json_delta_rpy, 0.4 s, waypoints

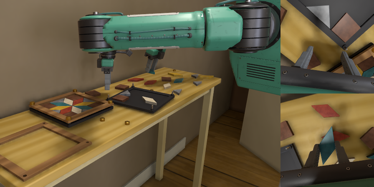R 656 -110 948, 28 0 -96, 3 -100 1, 37. L 655 194 927, 0 0 -100, -68 73 0, 68. Base. Camera -171 976 1280, 60 -73 -33, -76 -64 4

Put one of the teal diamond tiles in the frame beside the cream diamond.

{"right": {"position": {"x": -77.0, "y": 85.5, "z": -0.4}, "rotation": {"roll": 0.4, "pitch": 0.1, "yaw": 25.7}, "grip": 0.24}, "left": {"position": {"x": 40.5, "y": 7.4, "z": -0.2}, "rotation": {"roll": -0.1, "pitch": 0.1, "yaw": 17.7}}, "base": {"forward": 0.0, "left": -0.1, "turn_left": 0.0}}
